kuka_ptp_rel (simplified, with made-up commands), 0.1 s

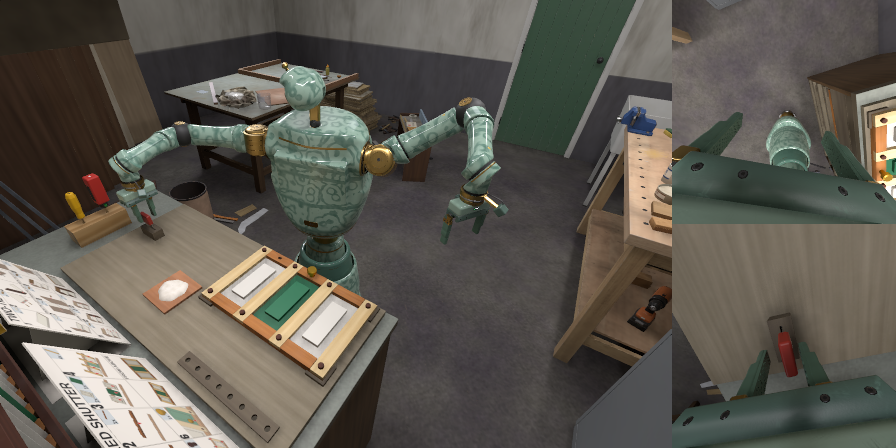R joints 101 84 -89 94 127 -112 -29, 429 -529 107, 0 0 -100, 97 -25 0, 41. L joints 41 131 -39 113 149 -91 67, 283 537 218, 0 0 -100, 70 -71 0, 110. Torso joints 284. Base. Camera 1123 444 827, -75 -26 -61, -34 94 1

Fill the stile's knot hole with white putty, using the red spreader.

R: PTP_REL {A1 -0.54, A2 0.02, A3 -0.19, A4 0.05, A5 -0.62, A6 1.03, A7 -0.49}
